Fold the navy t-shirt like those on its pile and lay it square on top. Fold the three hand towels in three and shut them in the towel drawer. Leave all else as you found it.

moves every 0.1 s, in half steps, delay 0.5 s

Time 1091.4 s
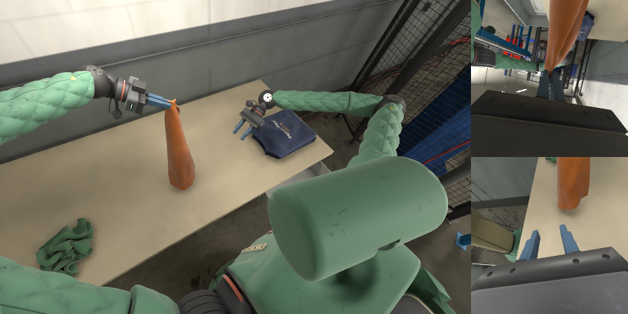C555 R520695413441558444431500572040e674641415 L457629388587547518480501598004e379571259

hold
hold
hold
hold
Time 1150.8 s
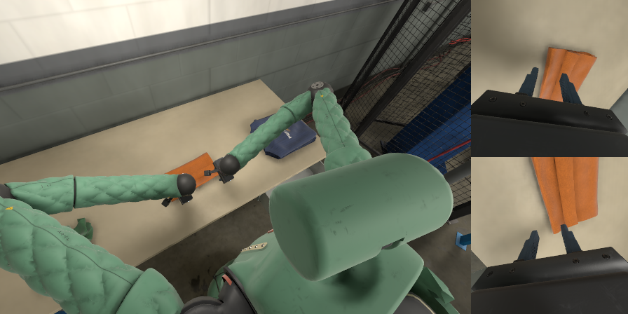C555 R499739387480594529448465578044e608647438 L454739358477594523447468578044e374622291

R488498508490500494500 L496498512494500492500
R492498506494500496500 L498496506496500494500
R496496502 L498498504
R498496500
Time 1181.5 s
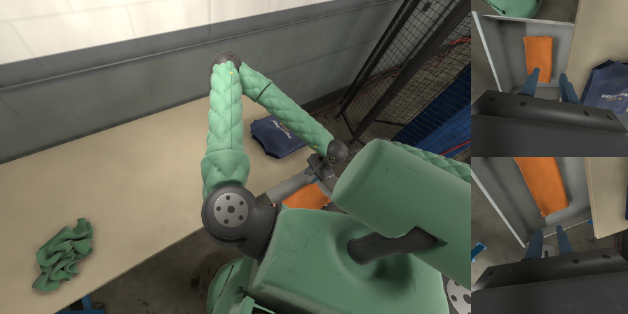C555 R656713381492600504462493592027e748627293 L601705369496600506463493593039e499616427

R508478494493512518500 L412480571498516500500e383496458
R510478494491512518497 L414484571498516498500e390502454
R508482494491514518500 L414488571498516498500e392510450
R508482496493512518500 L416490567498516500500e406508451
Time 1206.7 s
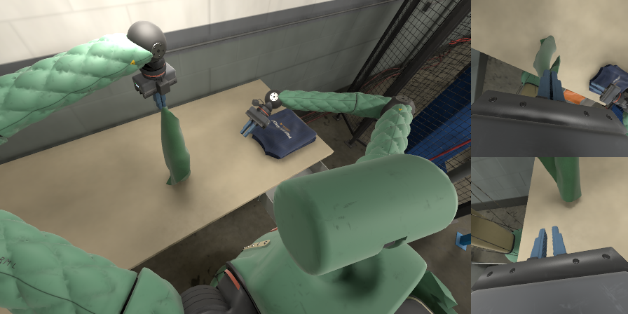C555 R526695416439558446434500575012e679638411 L450627384495600507569499572002e377582279

R496496498 L498496496500502500500
R490494498500498500500
R482490501500494500500 L500496496500504500500
R474486505500492500500 L500498496500508500500
R464482507498490502500 L500498496500512500500
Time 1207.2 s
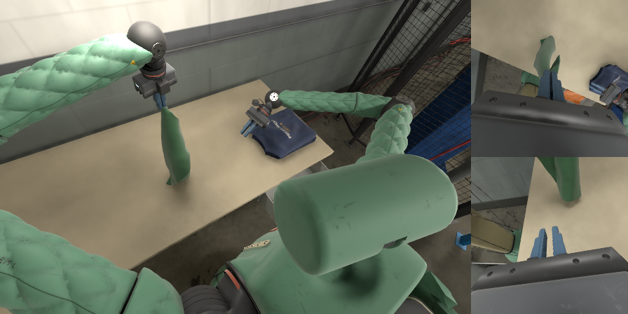C555 R526695416439558446434500575012e679638411 L450627384495600507569499572002e377582279

R458480507498488502503 L498498496500512498500
R450478508498486502500 L500496496500514500500
R444476506498484502500e421502545 L500496496500516500500
R440474502498484502500 L500496496500516500500e500506508
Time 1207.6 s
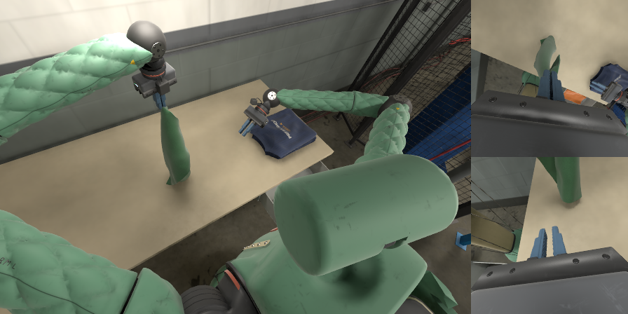C555 R523694417440558444432500573012e677639412 L450626384495600507571499571002e377582279

R440474502498484502500 L500496496500516500500
R442474500498484502500 L500494496502518500500
R444476496498484502504 L500498496502518500500
R444474492498482502500 L500498496500518500500
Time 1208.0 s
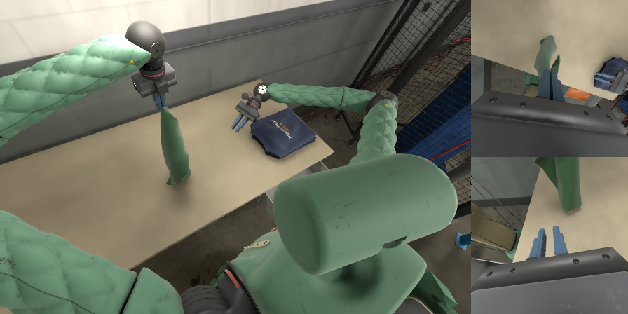C555 R514690419445556438425501566015e667640419 L450627384496600507577499563002e377583279

R446474488498482502505 L502498496500518500500
R447476484498484502500 L500496496500516500500
R449474480498482502500e419504523 L500496496500516500500
R451474476496480502500e417502521 L500496496500518500500
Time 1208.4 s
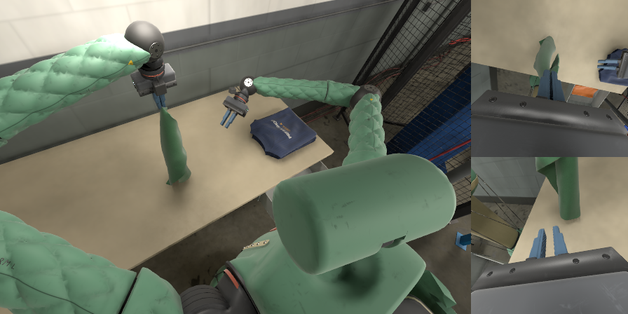C555 R502685420452554431418501557015e652640426 L450627384497600508585498553002e376584279

R449474474496480502500e413504519 L500496496500518500500
R447476472496480500500e407506517 L500498496500518500500
R449478474496480500500e404502515 L500498496500516500500
R447478472496478502500 L502496496500516500500e500510510
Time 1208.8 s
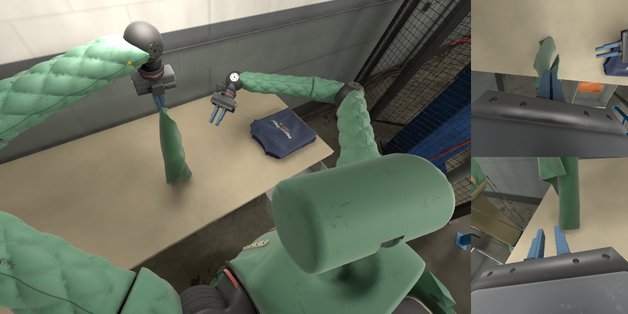C555 R490680418461552424411500546020e637641432 L450627384498600508590499543002e376585279

R449476470496480502500 L502496496500518498500
R455478470498482500500 L500496496500516500500
R463484471498484500500 L500498496500514500500
R469486477498488502500 L502496496502510500500
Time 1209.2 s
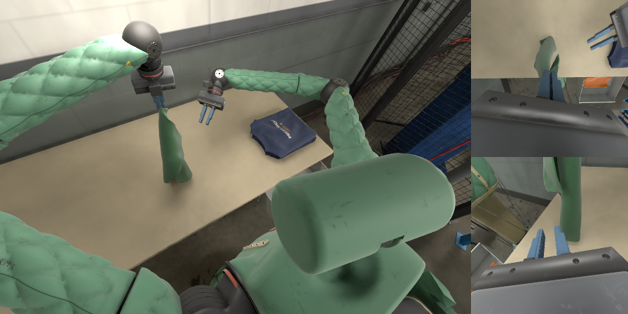C555 R481676414471550418406500534020e621640435 L450627384498600508595499532002e376586279

R477488483498490502500 L502496498502508500500
R486490486498492500500 L504496498500506500500
R492494492
R498496496 L504496498500502500500
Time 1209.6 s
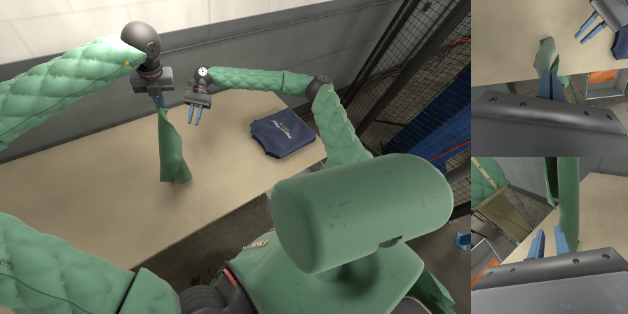C555 R470672408483547413402500519020e605640437 L450627384500600508598498521002e375587279

hold
hold
L502498498
hold
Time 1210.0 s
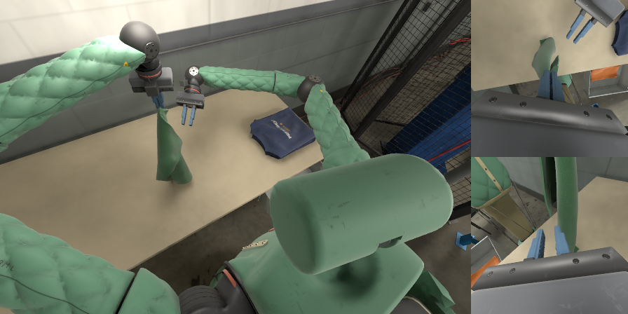C555 R464670405490546412401500511020e596641437 L450627384501600509599498515002e375588279

hold
R498498498
R498498496 L504496500
hold
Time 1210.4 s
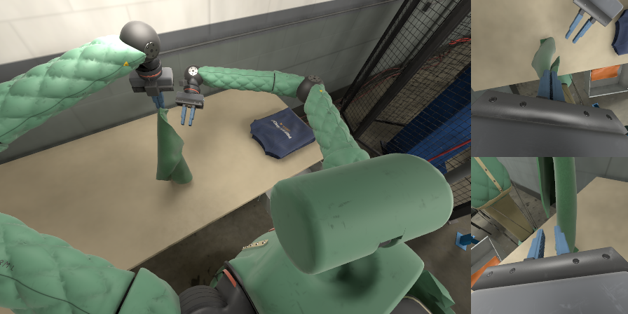C555 R464670404490546411401500511020e595641437 L450627384501600509599498514002e375588279

hold
hold
hold
hold
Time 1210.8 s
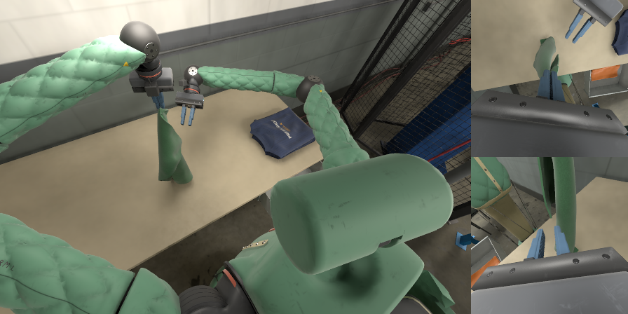C555 R463670404490546411401500511020e595641437 L450627384501600509599498514002e375588279

hold
hold
hold
hold
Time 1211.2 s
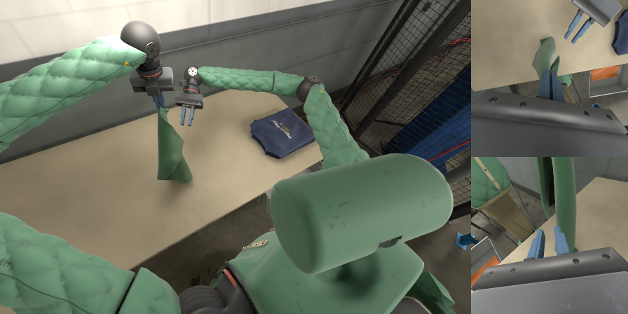C555 R463670404490546412401500511020e595641437 L450627384501600509599498514002e375588279

hold
hold
hold
hold
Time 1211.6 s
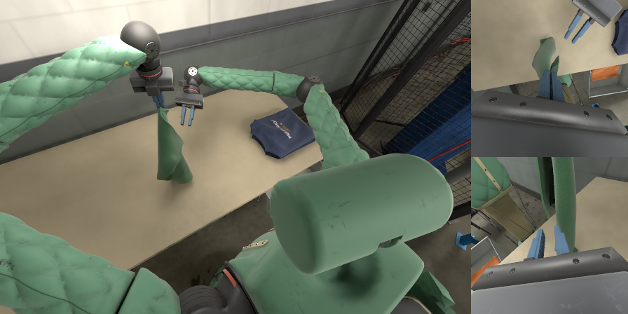C555 R463670404490546412401500511020e595641437 L450627384501600509599498514002e375588279

hold
hold
R500498492
R499502484
R499506470498498500500
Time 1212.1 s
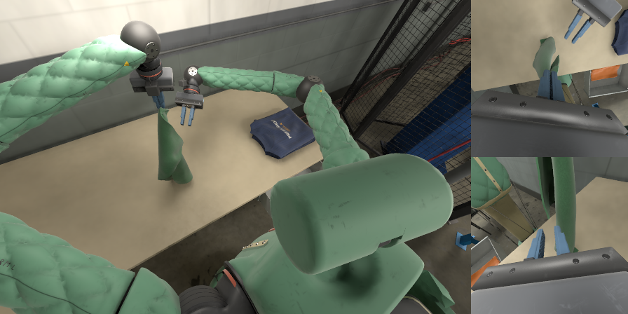C555 R463670404490546412401500511020e595641437 L450627384501600509599498514002e375588279

R497510458
R496514446498498502500
R496516444
R496518442498500500500
R496516442498500500497
R496514446498498500500
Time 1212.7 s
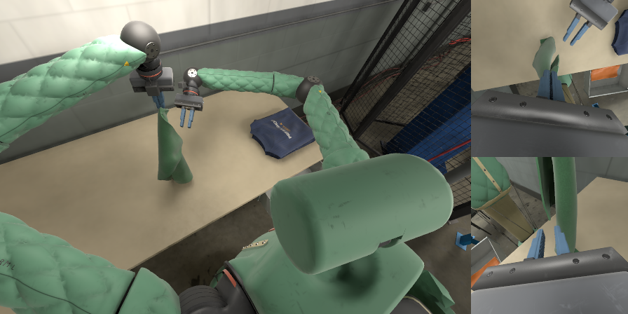C555 R463671401491545411401500510020e594642437 L450627384501600509599498514002e375588279

R498512452498498500500e480516497
R499508466e486508498
R499504478
R502500488
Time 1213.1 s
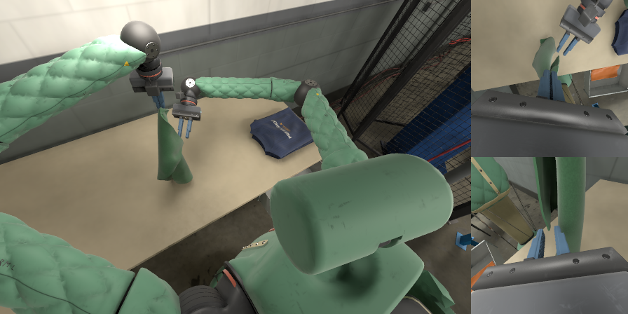C555 R462675390491544411400500510020e593646437 L450627384501600509599498514002e375588279

hold
hold
hold
hold
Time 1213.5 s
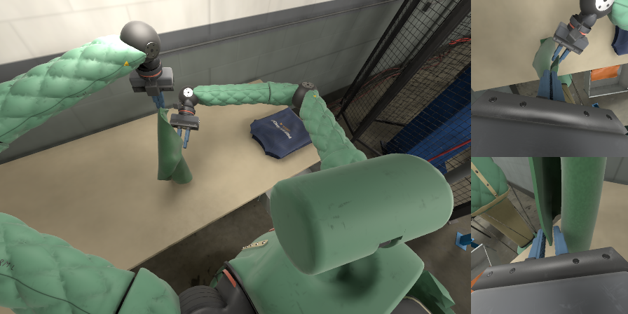C555 R461678380492543410400500509017e592649436 L450627384501600509599498514002e375588279

hold
hold
hold
hold
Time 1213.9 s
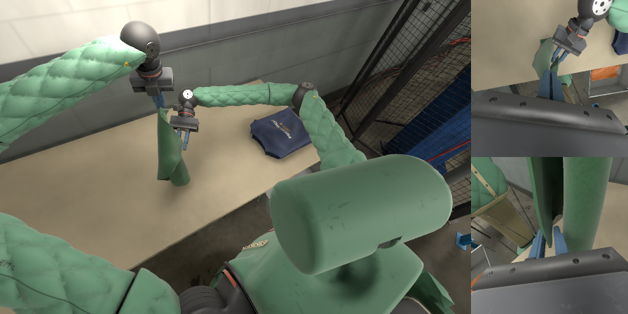C555 R461678379492543410400500509017e591649436 L450627384501600509599498514002e375588279

hold
hold
hold
R502498498500500500483
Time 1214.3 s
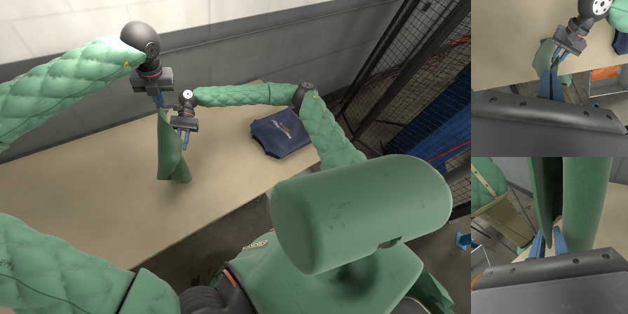C555 R461678379492543410400500509017e591649436 L450627384501600509599498514002e375588279

hold
hold
hold
hold
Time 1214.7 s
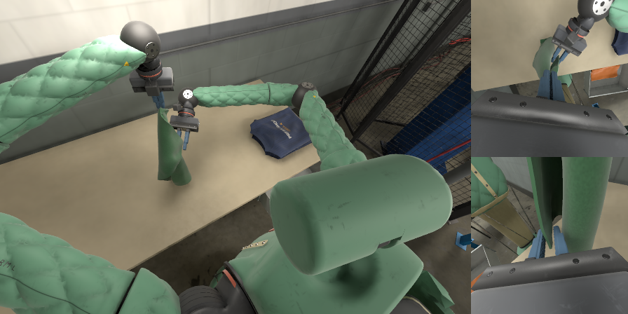C555 R461678379492543410400500509017e591649436 L450627384501600509599498514002e375588279

hold
hold
hold
hold
